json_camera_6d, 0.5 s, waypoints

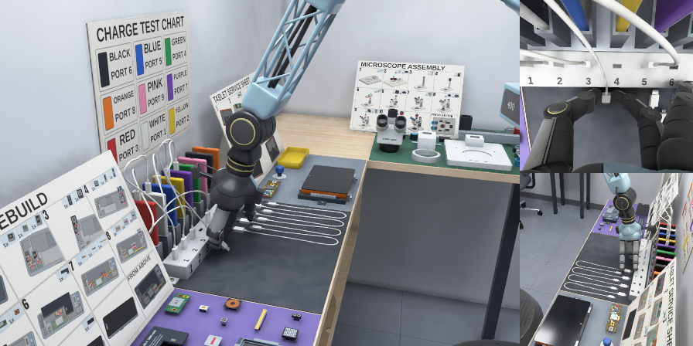R -90 146 1130, -26 86 43, 32 -35 88, 13, tips 0 -19 176, 30 121 160, 0 17 178, -30 121 160. Base. Camera 574, 1 -93 -36
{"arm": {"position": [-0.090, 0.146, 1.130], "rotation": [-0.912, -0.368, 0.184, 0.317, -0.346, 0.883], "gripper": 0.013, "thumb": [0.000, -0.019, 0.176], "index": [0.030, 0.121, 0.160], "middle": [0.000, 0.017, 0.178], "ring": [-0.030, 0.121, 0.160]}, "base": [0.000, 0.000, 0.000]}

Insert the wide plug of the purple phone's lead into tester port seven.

{"arm": {"position": [-0.090, 0.146, 1.130], "rotation": [-0.912, -0.370, 0.179, 0.314, -0.347, 0.884], "gripper": 0.000, "thumb": [0.000, 0.001, 0.167], "index": [0.030, 0.112, 0.167], "middle": [0.000, -0.014, 0.162], "ring": [-0.030, 0.113, 0.166]}, "base": [0.000, 0.000, 0.000]}
